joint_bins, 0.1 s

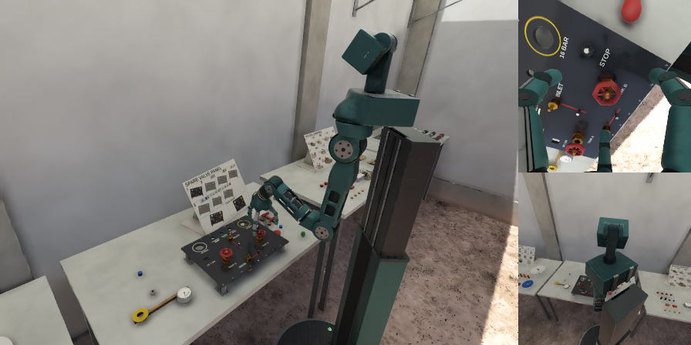R joints 32 -1 124 -11 -84 -165, 352 -196 149, 0 0 -100, -65 76 0, 133, tips 0 -73 153, 66 38 153, -66 38 153. Torso joints 796. Base. Camera 395 870 899, -2 -91 -42, -100 1 4

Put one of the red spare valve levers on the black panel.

133 131 126 128 127 128 205 128 129 128 125 127 128 131 127 128 128 128 128 128
